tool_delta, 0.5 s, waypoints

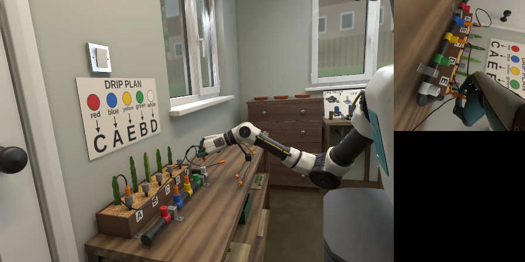R -3 291 988, -57 48 67, -78 -3 -63, 0, tips 18 36 106, 18 57 108, 7 45 63, -10 43 56, -22 42 51. Base. Camera 409, -1 18 98, 100 8 0

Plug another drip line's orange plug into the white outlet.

R510497517499490497499t503526481i506475481m500500500r500500500l500500500 B500500500
